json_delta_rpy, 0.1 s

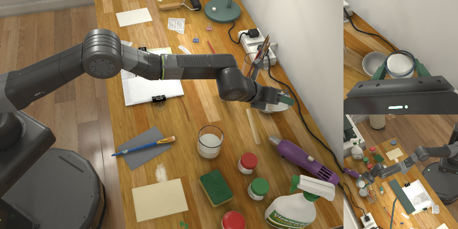R 616 -771 96, 58 -62 -53, -23 -75 62, 71. Camera -77 -783 871, 48 30 -82, 53 -85 0

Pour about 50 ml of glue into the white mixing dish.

{"arm": {"grip": 0.56}}
